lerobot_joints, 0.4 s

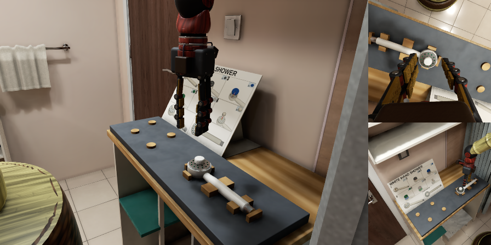R joints -8 2 32 104 0 42 170, 501 69 188, 0 -1 -100, -32 95 0, 50. Torso joints 272. Camera 134 -407 422, 55 75 -36, 81 -58 2
{"j1.pos": -8.4, "j2.pos": 1.8, "j3.pos": 32.1, "j4.pos": 104.4, "j5.pos": -0.4, "j6.pos": 41.7, "j7.pos": 169.7, "grip.pos": 38, "t1.pos": 271.6}

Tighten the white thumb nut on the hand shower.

{"j1.pos": -8.2, "j2.pos": -0.5, "j3.pos": 31.4, "j4.pos": 105.9, "j5.pos": 0.2, "j6.pos": 43.4, "j7.pos": 169.1, "grip.pos": 38, "t1.pos": 271.5}
